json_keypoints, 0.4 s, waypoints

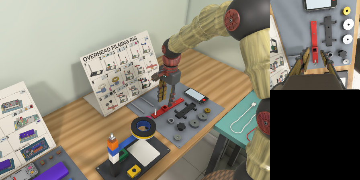R 525 -207 68, -1 1 -100, -100 8 1, 43. Base. Camera 32 440 795, 57 -52 -64, -67 -74 0
{"arm": {"points": [525.8, -208.5, 188.0, 556.6, -209.3, 67.8, 493.4, -204.3, 68.3]}, "base": [0.0, 0.0, 0.000]}

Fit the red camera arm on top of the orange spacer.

{"arm": {"points": [524.3, -205.0, 145.7, 556.4, -207.2, 25.8, 493.3, -201.9, 25.6]}, "base": [0.1, -0.1, 0.000]}
